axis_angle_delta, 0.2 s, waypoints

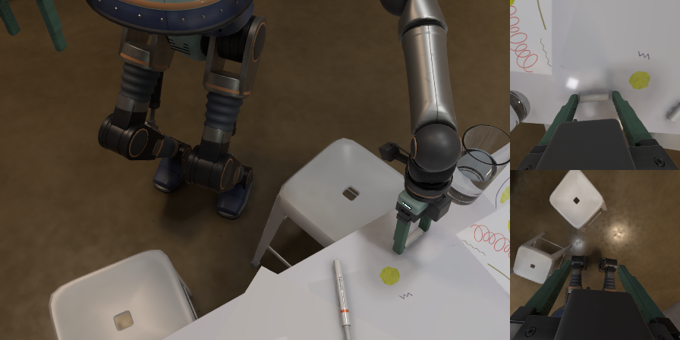R 410 17 281, 0 0 -100, 0 -100 0, 80. L 351 671 16, 5 11 -99, 90 -43 -1, 59. Camera 856 593 823, -53 -23 -82, -41 91 0

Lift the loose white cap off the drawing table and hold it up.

right position: 0.0 0.0 0.0
left position: 0.0 0.0 -0.3; rotation: -0.24 -0.81 0.53 0.2; gripper: 5.8
